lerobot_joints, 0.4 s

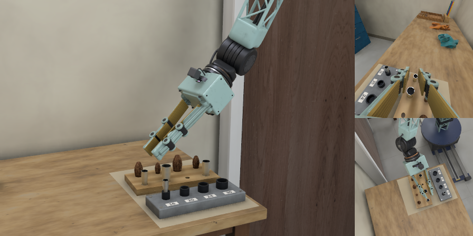R joints 46 56 100 -77 -40 -148, 836 -540 896, 76 11 -64, 14 -99 0, 28. Torso joints 166. Camera 1323 561 1311, -43 -86 -27, -90 44 1
{"j1.pos": 46.5, "j2.pos": 55.7, "j3.pos": 100.0, "j4.pos": -77.4, "j5.pos": -40.2, "j6.pos": -148.3, "grip.pos": 16, "t1.pos": 165.9}

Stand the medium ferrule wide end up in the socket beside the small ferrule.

{"j1.pos": 46.8, "j2.pos": 57.2, "j3.pos": 99.5, "j4.pos": -75.0, "j5.pos": -40.0, "j6.pos": -150.0, "grip.pos": 18, "t1.pos": 166.0}
